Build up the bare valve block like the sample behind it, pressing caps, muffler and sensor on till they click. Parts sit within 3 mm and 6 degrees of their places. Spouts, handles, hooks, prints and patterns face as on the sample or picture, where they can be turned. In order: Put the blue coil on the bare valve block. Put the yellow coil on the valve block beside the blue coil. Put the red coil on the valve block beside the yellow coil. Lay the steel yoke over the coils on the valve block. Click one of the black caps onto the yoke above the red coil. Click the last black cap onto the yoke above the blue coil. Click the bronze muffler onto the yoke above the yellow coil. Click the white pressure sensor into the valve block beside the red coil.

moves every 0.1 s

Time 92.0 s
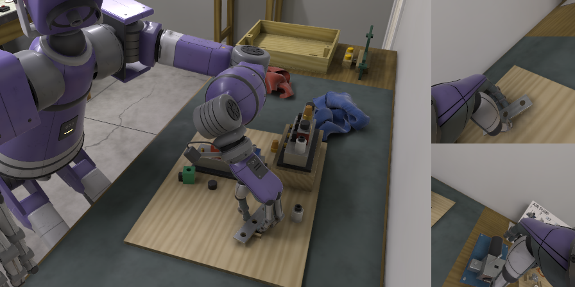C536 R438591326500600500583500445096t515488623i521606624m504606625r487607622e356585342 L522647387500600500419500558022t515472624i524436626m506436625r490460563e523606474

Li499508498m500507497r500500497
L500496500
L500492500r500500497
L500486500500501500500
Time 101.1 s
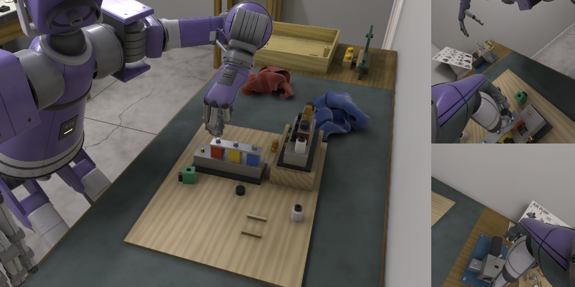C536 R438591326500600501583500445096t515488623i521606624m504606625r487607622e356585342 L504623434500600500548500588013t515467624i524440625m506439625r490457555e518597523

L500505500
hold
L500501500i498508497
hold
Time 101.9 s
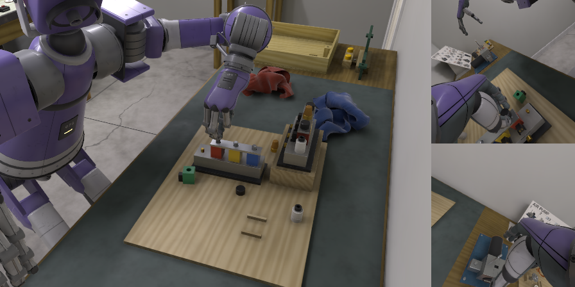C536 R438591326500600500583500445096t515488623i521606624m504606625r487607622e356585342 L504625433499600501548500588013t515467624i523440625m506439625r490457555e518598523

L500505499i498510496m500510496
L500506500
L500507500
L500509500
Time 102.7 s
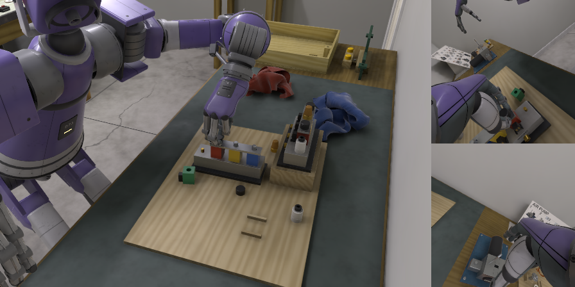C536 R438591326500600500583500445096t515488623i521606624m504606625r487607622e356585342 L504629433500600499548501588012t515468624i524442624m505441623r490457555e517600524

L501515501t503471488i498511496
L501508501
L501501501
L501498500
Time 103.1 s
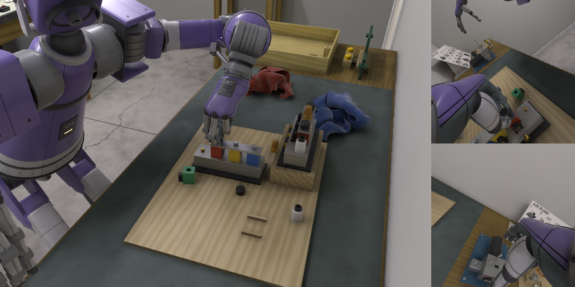C536 R438592326500600501583500445096t515488623i521606624m504606625r487607622e356585342 L504628433499600500548500588012t515467624i524441625m507440625r490457555e518600524

L500496500
hold
L500497500t503475490
Lt503472489m499514494
hold
L500498500t502479492i498510496m499511495
Lt500493498i499503499m499504499
L500499500t500501500i500499500m500499500
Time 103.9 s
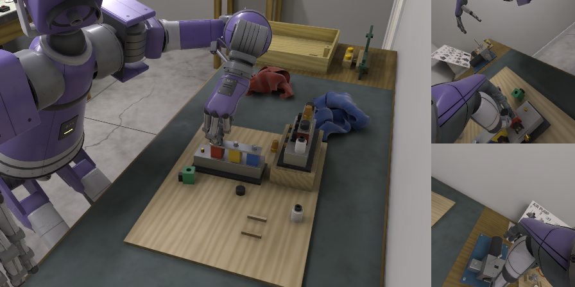C536 R438591326500600500583500445096t515488623i521606624m504606625r487607622e356585342 L504628433499600500548500588014t515468624i524440625m506439626r490457555e518600524

Lt500501500i500499500
Lt500501500i500499500m500498500
Lt500502500i500498500m500498500
L500499500t500502499m500498499
L500493500t500506500i500494500m500495500r500501503e501494500
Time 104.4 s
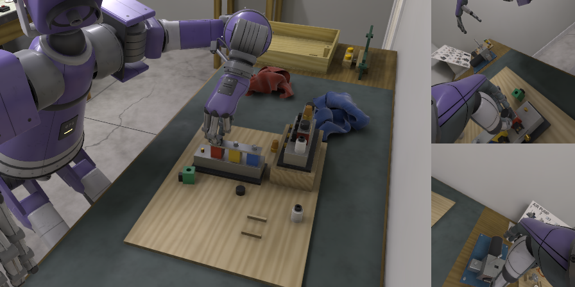C536 R438591326500600500583500445096t515488623i521606624m504606625r487607622e356585342 L504628433499600500548500588019t515471624i524437625m507436625r490457555e518600523

L502487497500501500500t500505500m500495500r500503506
L509485484500504500500r500503507
L517489470500507500500r500501506
L522501461500509500500r500500504
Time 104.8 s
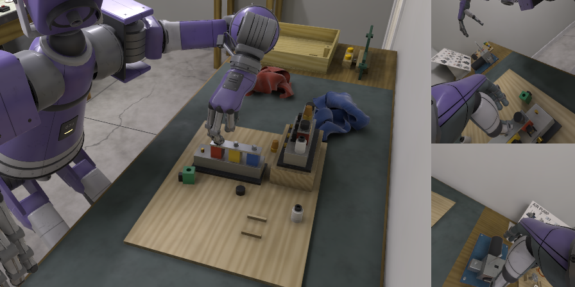C536 R438591326500600500583500445096t515488623i521606624m504606625r487607622e356585342 L508622427499600500553500585029t515475624i524432625m507431625r490460563e522598515

L522513460500509499500r500500503
L518526467500507499500
L513533477500505499500e502513480
L507533487499503499500e500512491
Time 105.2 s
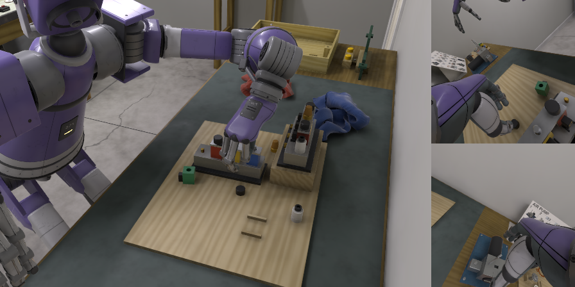C536 R438591325500600500583500445096t515488623i521606624m504606625r487607622e356585342 L516631413499600501562500579029t515476624i524432625m507431625r490460566e525603499

L503527495e499510498
L501521499
L501513500500500500500
hold
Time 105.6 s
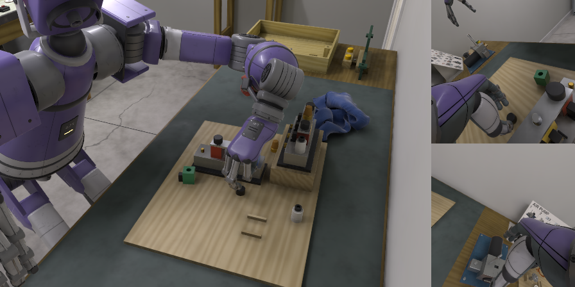C536 R438591326500600500583500445096t515488623i521606624m504606625r487607622e356585342 L517640411500600500562500578029t515476624i524432625m507431625r490460566e524607499

L500502500
L500500500
hold
L500500500
L500503500
L499507499
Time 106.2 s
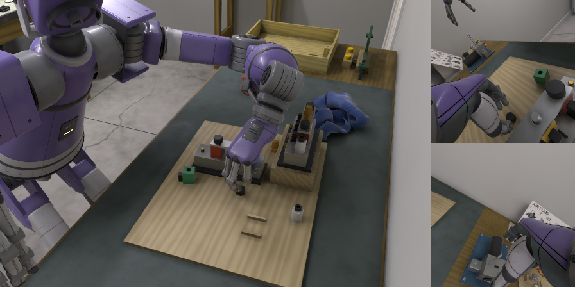C536 R438591326500600500583500445096t515488623i521606624m504606625r487607622e356585342 L516641411500600500563500578029t515476624i524432625m507431625r490460566e524607499

L500510499
L500512500t500498500i500502500m500503500
L500511500t500495500i500505500m500505500
L500507500m500505500
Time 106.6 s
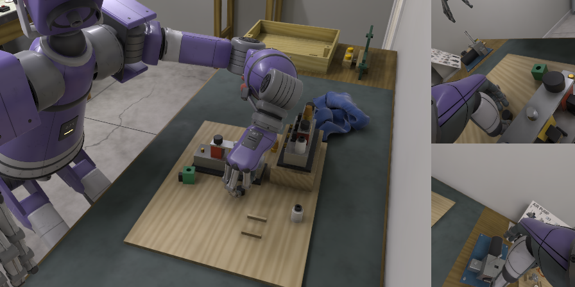C536 R438591326500600500583500445096t515488623i521606624m504606625r487607622e356585342 L516646411500600500563500578025t515474624i524434625m507434625r490460566e524609499

L500503500t500496500i500505500m500505500
Lt500496500i500505500m500505500
Li499505500m500505500
Lt500501500i499505500m500501500
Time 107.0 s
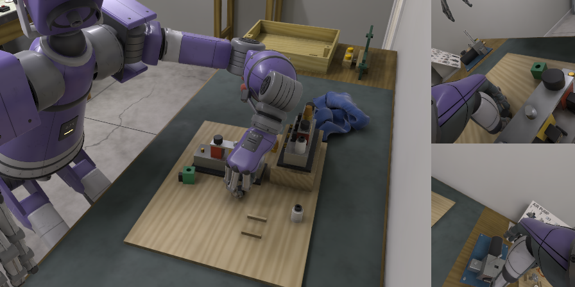C536 R438591326500600500583500445096t515488623i521606624m504606625r487607622e356585342 L516647411500600500563500578016t515470625i524439626m507439626r490460566e524610499

Lt500495499i499502499m499503499
Lt501486496i499505498m499506497r500499498
Lt502478493i499507497m499509496r500500497
L500499500t501480493i499508497r500500497
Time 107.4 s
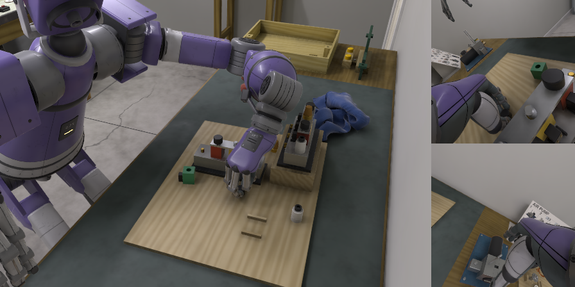C536 R438591326500600500583500445096t515488623i521606624m504606625r487607622e356585342 L516647411500600500563500578013t516468624i524440625m506440625r490460564e524610499

L500493500i498510497m500510496r500500497
L500485500r500500497
L501472501t501481493m500511495r500500497
L502461504500499500500
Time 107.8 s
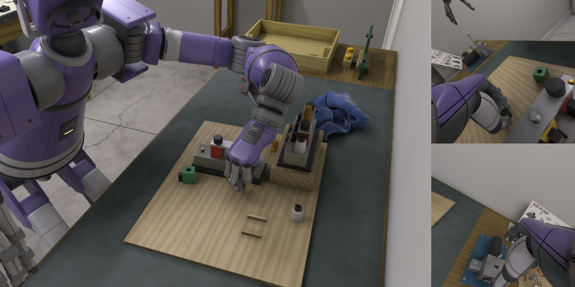C536 R438591326500600500583500445096t515488623i521606624m504606625r487607622e356585342 L516642411500600500563500578013t516468624i524441626m506440626r490460561e524607499

L505455510500497500500t501480493i498511496r500499497e502478507
L508456517500494500500e501476512
L512465524500492500500t501479493m499512495r500499498
L514478528500491500500r500499498
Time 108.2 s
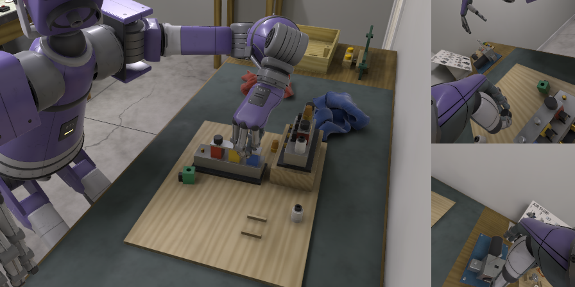C536 R438592326500600501583500445096t515488623i521606624m504606625r487607622e356585342 L520623418500600500556500583012t516468624i524441625m506440626r490459557e524599504

L513492526500492500500
L510503520500494500500
L505508511501496500500
L502508504
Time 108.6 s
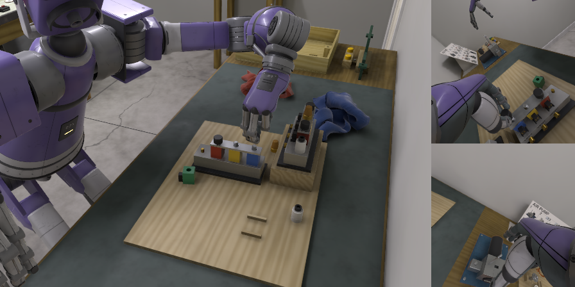C536 R438591326500600500583500445096t515488623i521606624m504606625r487607622e356585342 L524622426500600500548500588012t516468624i524441625m506440626r490458556e522599513

L500506500
hold
hold
hold
L500502499500500501500t501475490i498513495m500513493r500499500
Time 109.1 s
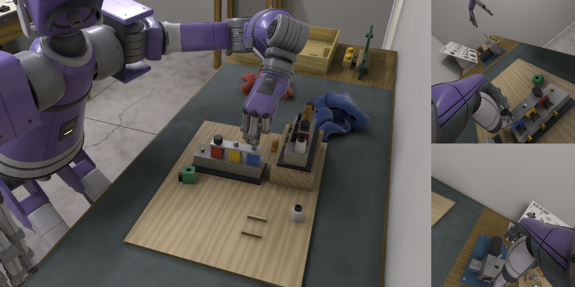C536 R438591326500600500583500445096t515488623i521606624m504606625r487607622e356585342 L524624427500600501548499588012t516468624i524441625m506440626r490458556e522599513

L500504499500500502500t501474489m500514493
L500505499
L500505500
L500506500
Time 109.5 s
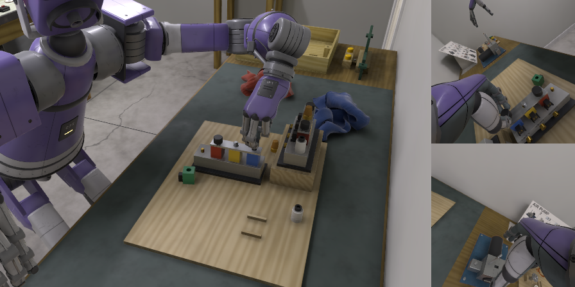C536 R438591326500600500583500445096t515488623i521606624m504606625r487607622e356585342 L524625426498600501548500588012t515467624i524441625m507440625r490457556e522600513

L500507500
L500510500
L500513500
L500515500
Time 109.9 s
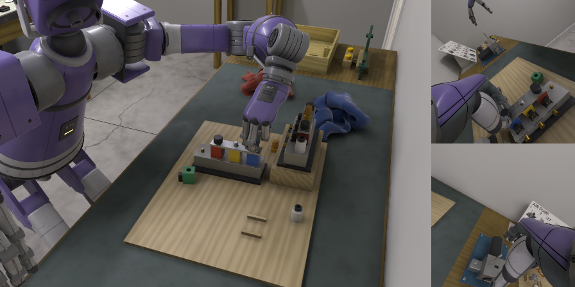C536 R438591326500600500583500445096t515488623i521606624m504606625r487607622e356585342 L524628426499600500548501588012t515468624i524442625m507441625r490457556e522601514

L500518500
L501519500t503472489
L501516501
L501509501e500499500
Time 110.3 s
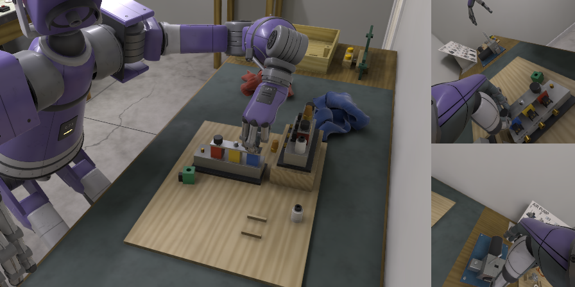C536 R438591326500600500583500445096t515488623i521606624m504606625r487607622e356585342 L524629426499600499548501588012t515469624i524443624m507441624r490457556e522602514

L501502500e501496498
L501499500
L500497500
L500497500
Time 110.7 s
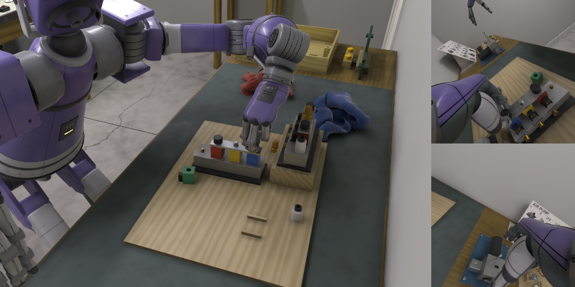C536 R438591326500600500583500445096t515488623i521606624m504606625r487607622e356585342 L524628426498600501548500588012t515468624i524442625m507441625r490457556e522601514

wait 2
L500499500t501486496i498506498m499507497
Lt500501500i500501500m500501500
L500500500i500499500m500499500
Lt500501500i500499500m500498500
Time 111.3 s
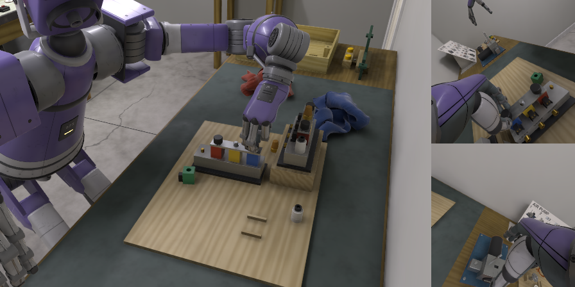C536 R438591326500600500583500445096t515488623i521606624m504606625r487607622e356585342 L524628426498600501548500588016t515471624i525440626m507439625r490457556e522601514

Lt500501500i500498500m500498500
L500499500t500499500i500500499m500500499
L500493500t500505500i500493500m500494500r500501502
L502486503i500492500r500501505
L510484515499500497500t500504500i499494500m500495500r500501505
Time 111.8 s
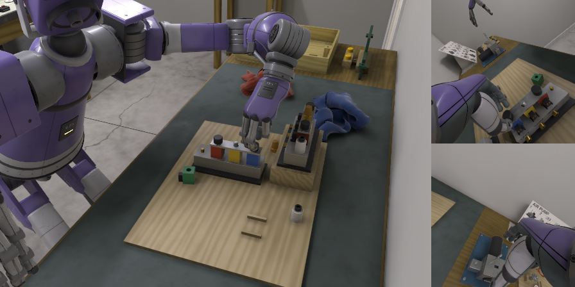C536 R438591326500600500583500445096t515488623i521606624m504606625r487607622e356585342 L524625427499600501548500588026t515474624i525434625m507434625r490458558e522599513

L518488529497500495500t500501500r500501506
L524497540496500493500r500501505
L526508542496500492500r500501504
L524518538497500493500e482499533
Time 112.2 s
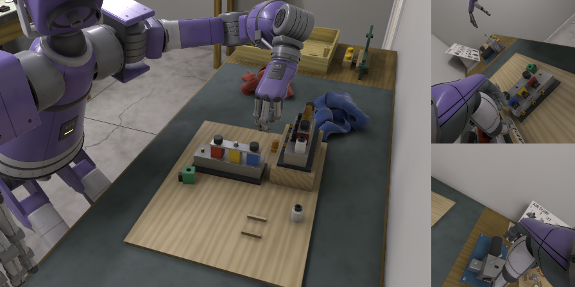C536 R438591326500600501583500445096t515488623i521606624m504606625r487607622e356585342 L534623441508600495548500588028t515475624i524432625m507432625r490459565e517599526

L518524529498500495500
L511527519499500497500
L505525509
L502520504500500499500
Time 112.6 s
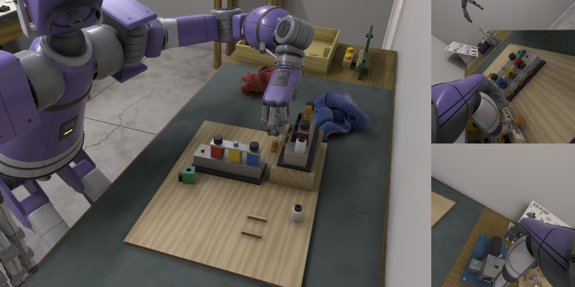C536 R438591326500600501583500445096t515488623i521606624m504606625r487607622e356585342 L540634450513599493548500588029t515475624i524432625m507432625r490460566e512600534

L501512501
L500506500
hold
hold
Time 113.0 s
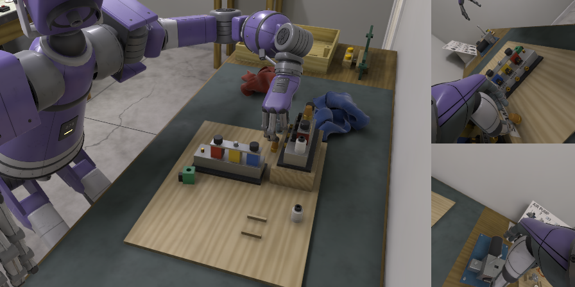C536 R438591326500600500583500445096t515488623i521606624m504606625r487607622e356585342 L540637450513599493548500588028t515475624i524432625m507432625r490460566e511600535

L500500500
hold
L500501500
L500503499
L500506499
L499508500
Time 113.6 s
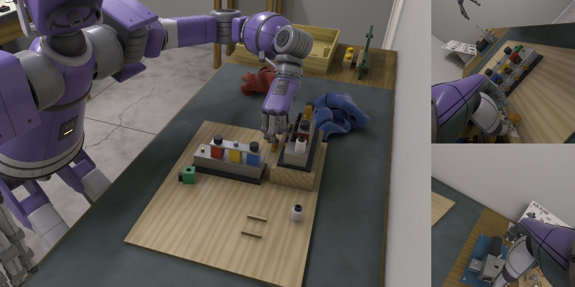C536 R438591326500600500583500445096t515488623i521606624m504606625r487607622e356585342 L540639450513599493548500588028t515475624i524432625m507432625r490460566e511601535

L499512500
L500515500t500497500i500502500m500502500
L500513500t500495500i500504500m500505500
L500510500t500495500
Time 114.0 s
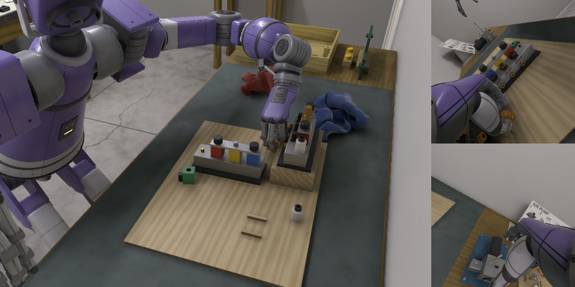C536 R438591326500600500583500445096t515488623i521606624m504606625r487607622e356585342 L540644450513599493548500588022t515472624i524435625m507435625r490460566e511602535

Lt500496500i500504500m500505500
Lt500496500i500504500m500505500
Lt500496500i500504500m500505500
Lt500496500i500504500m500505500
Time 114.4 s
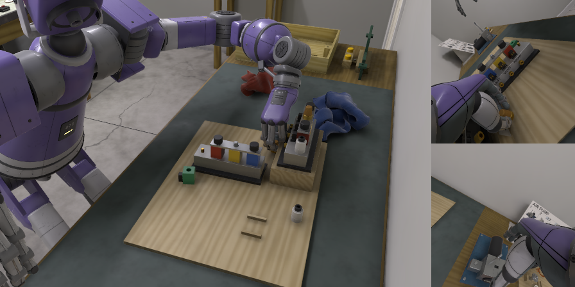C536 R438591326500600500583500445096t515488623i521606624m504606625r487607622e356585342 L540645450513599493548500588013t515468625i524440625m507440626r490460566e511602535

Lt499500500i500504500m499500500
Li500504500
Li500505500
Lt500495499i500501500m500502499
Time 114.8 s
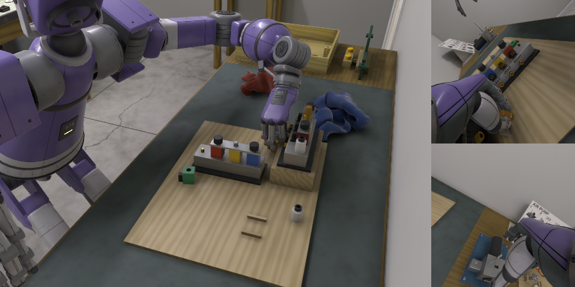C536 R438591326500600500583500445096t515488623i521606624m504606625r487607622e356585342 L540645450513599493548500588012t514469625i524444626m506440625r490460566e511602535

L500494500t502490498i499501499m500504499r500500499
L499486499r500500497
L495474495i499504498m500504498
L489466491t501491497i499506498m500505498r500500497
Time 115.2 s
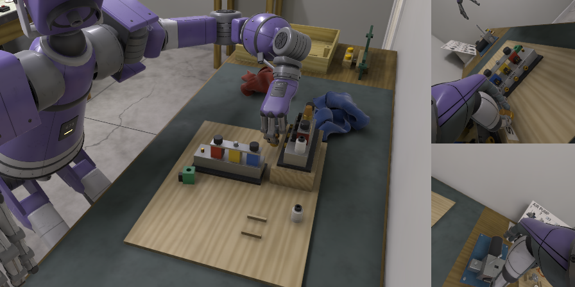C536 R438591326500600500583500445096t515488623i521606624m504606625r487607622e356585342 L539637449514599493548500588010t516466625i524442625m506441625r490460563e511601535

L480463485t500491497r500500497
L473467479e508490490
L469471474t500489497m500506498r500500497
L468476474t501488496i499506498m500506497
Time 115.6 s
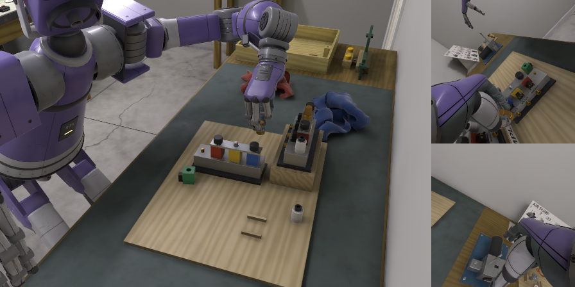C536 R438591326500600500583500445096t515488623i521606624m504606625r487607622e356585342 L527624440514599493548499588009t515466624i524443625m506441625r490459559e514598531

L469482475t501486496i499507498m500507497r500499497
L471487477t501491497i499504498m500505497
L477495482m500505498
L483502486r500499499
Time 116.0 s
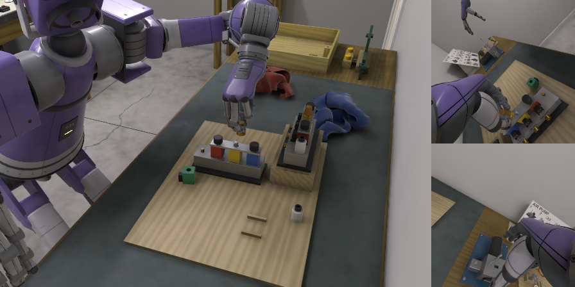C536 R438591325500600500583500445096t515488623i521606624m504606625r487607622e356585342 L516619431514599493548499588009t515466624i524443625m506441625r490458557e518597523

L490507492
L496508497
hold
hold
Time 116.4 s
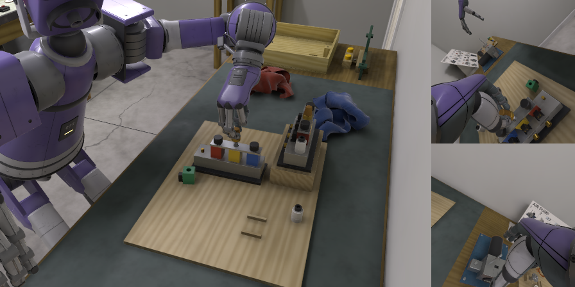C536 R438591326500600500583500445096t515488623i521606624m504606625r487607622e356585342 L514622430514599493548500588009t516466624i524442625m507441625r490458556e519598522

hold
L501502501499500500500t501486495i499507498m499508496
L501504501498500500500t501481493i498509497m499510495r499499500
L501505501
L500505500
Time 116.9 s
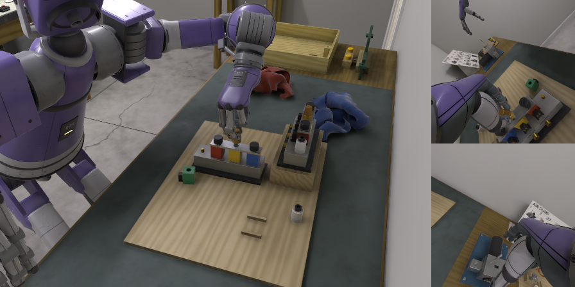C536 R438591326500600500583500445096t515488623i521606624m504606625r487607622e356585342 L514623430513599491548501588008t515465624i524443625m506442625r489457556e518599523

L500506500
L500507500
L500510500
L500512500
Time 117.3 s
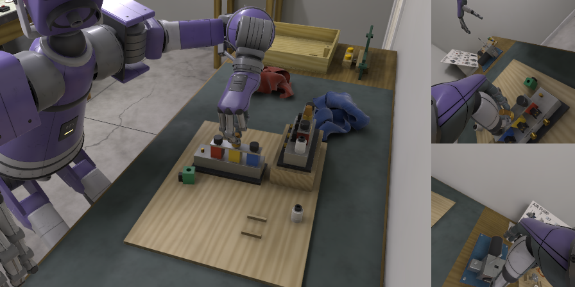C536 R438591326500600500583500445096t515488623i521606624m504606625r487607622e356585342 L514626430513599491548501588008t515466624i524443625m506442625r489457556e518600524

L500515500t502480493i498509497
L501519500t502477491i498510496m500511495
L501519500t503474490i498511496m500512495
L502517500t503472489i498511496r500500499
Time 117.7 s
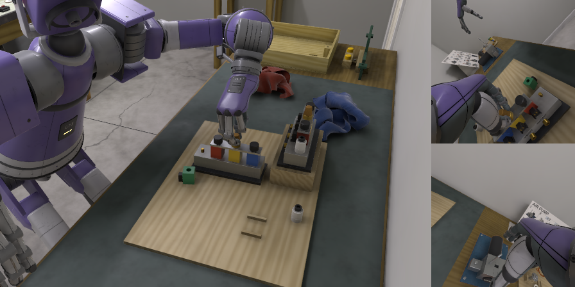C536 R438591326500600500583500445096t515488623i521606624m504606625r487607622e356585342 L514627430515598489548502588008t515466624i523444624m506442624r489457556e517600525

L502511500
L501503500
L501500500e501496498
L501498500
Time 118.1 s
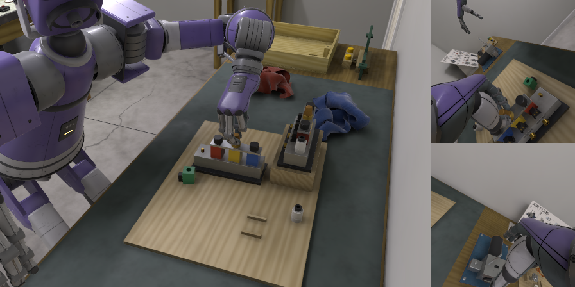C536 R438592326500600500583500445096t515488623i521606624m504606625r487607622e356585342 L514626430514599491548501588008t515465624i524443625m507441625r489457555e518600524

L501498499
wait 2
Lt501480492i498510496m499511495
L500500499t500493498i499503499m500504499
Lt500501500i500499500m500499500
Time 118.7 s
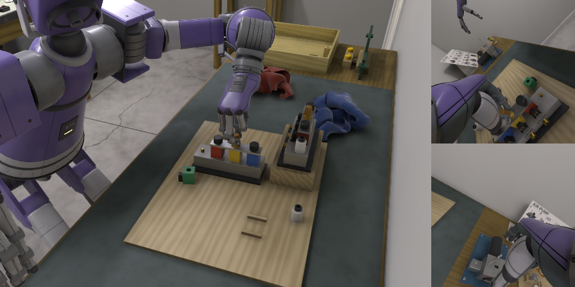C536 R438591326500600500583500445096t515488623i521606624m504606625r487607622e356585342 L514626430513599491548501588008t516465624i524443625m507441625r489457555e518599524

Lt500501500i500498500m500498500
L501500500t500501500i500498500m500497500
L501499500t500499500i500499500m500499500
L500491500t500502499i500497500m500497500
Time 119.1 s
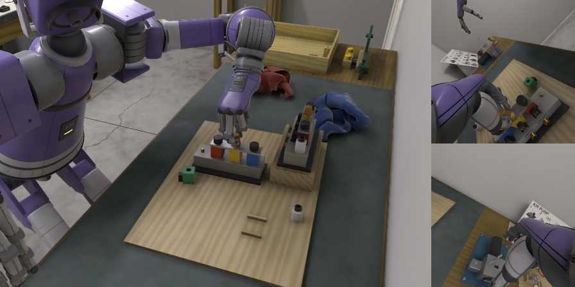C536 R438591326500600500583500445096t515488623i521606624m504606625r487607622e356585342 L514626430513599491548501588013t516468625i524440625m507439625r489457555e518599524

L502484497t499508500i500490500m500492500r500502504
L511483485501500502500i499490500r500501505
L523487471502500503500i499494500r501501505
L531498460503500504500r501501506
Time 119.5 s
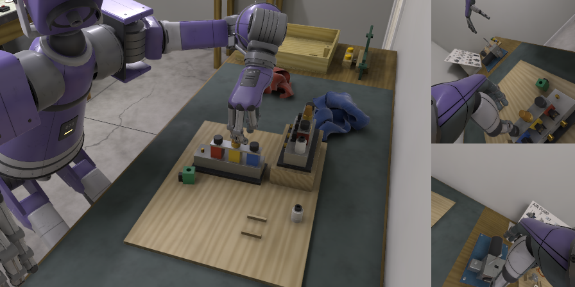C536 R438591326500600500583500445096t515488623i521606624m504606625r487607622e356585342 L520619422510599493548501588030t515475625i523431625m507431625r490458561e521598515

L534508456503500504500e514500449
L535514456503500504500r500501504
L534515457502500504500
L533518458502500503500
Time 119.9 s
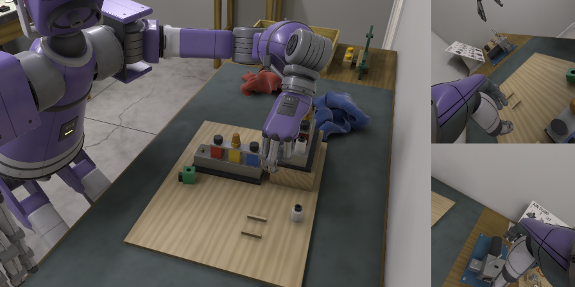C536 R438591326500600500583500445096t515488623i521606624m504606625r487607622e356585342 L534625403503600497548501588030t515476625i523431625m507431625r490460566e526599493

L530520462502500503500
L524521470502500502500
L517520479
L510517489500500500500
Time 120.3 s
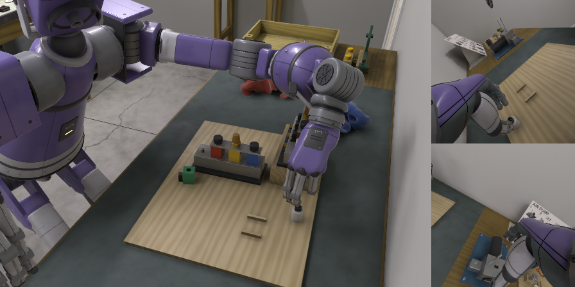C536 R438591325500600500583500445096t515488623i521606624m504606625r487607622e356585342 L543632392500600500549500587030t515476625i523431625m507431625r490460566e524600475

L504513496
L501508499
hold
hold
hold
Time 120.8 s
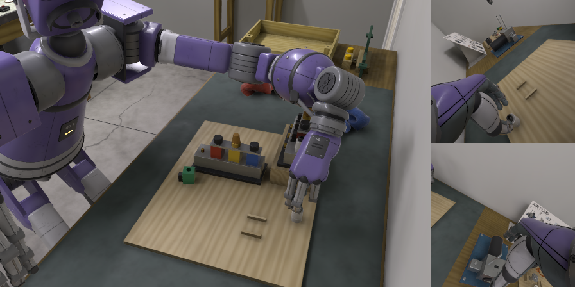C536 R438591326500600500583500445096t515488623i521606624m504606625r487607622e356585342 L543636391500600500548500587030t515476625i523431625m507431625r490460566e524602473

L500504500
L500509500e500501501
L500514500
L500516500t500496500i500502500m499503500
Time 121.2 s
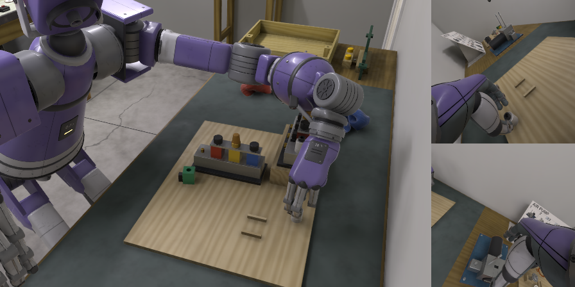C536 R438591326500600500583500445096t515488623i521606624m504606625r487607622e356585342 L543640391500600500548500588030t515476625i523431625m507431625r490460566e524603474

L500515500t500494500i500504500m499505500
L500510500i500504500m500505500
L500505500t500495500i500505500m500505500
Lt500495500i500505500m500505500
